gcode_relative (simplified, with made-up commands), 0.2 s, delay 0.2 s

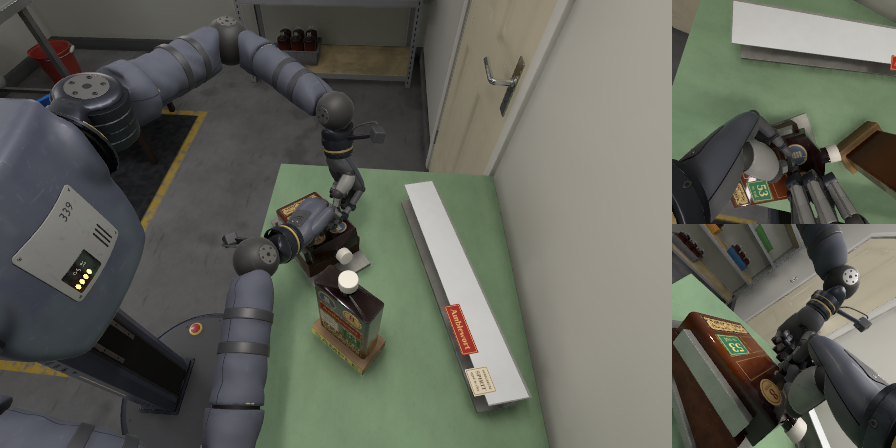R 442 204 117, 45 33 -83, 22 86 46, 0, tips 21 44 80, 19 45 123, 6 44 75, -10 40 66, -22 39 60. L 462 229 114, -28 -76 -59, -53 -39 75, 0, tips 14 -32 124, 18 -47 123, 6 -45 63, -10 -42 56, -21 -42 51. Camera 508 -240 726, -7 59 -80, 100 8 -3

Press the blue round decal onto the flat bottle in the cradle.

T1 G91 G1 X-0.3 Y0.9 Z2.0
T1 M100 (index) 0.1 1.2 0.8
T2 G91 G1 X-0.3 Y0.6 Z2.9 A0.0 B0.0 C0.0 S14.2
T2 M100 (thumb) 0.9 7.9 0.0
T2 M100 (index) -2.0 -24.7 0.3
T2 M100 (middle) 0.0 1.0 8.1
T2 M100 (ring) 0.1 2.2 7.2
T2 M100 (little) 0.1 1.9 6.0
